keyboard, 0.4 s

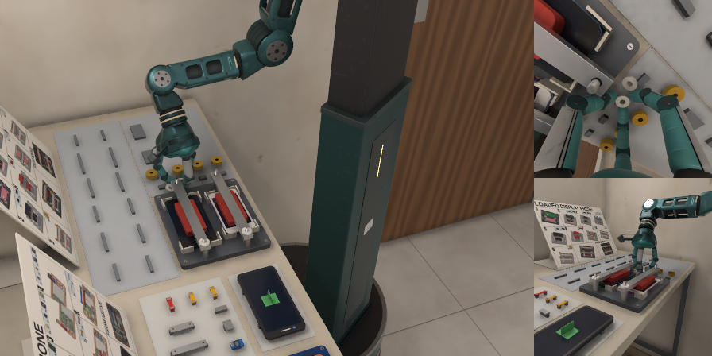R -175 1014 1230, 0 100 0, -53 0 85, 23, tips 0 -19 153, 17 10 153, -18 10 153. Base. Camera 1030, 2 63 77, 100 -3 0

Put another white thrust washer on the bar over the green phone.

> x19 thumb 0 3 -1 index -3 -2 -2 middle 2 -1 -2
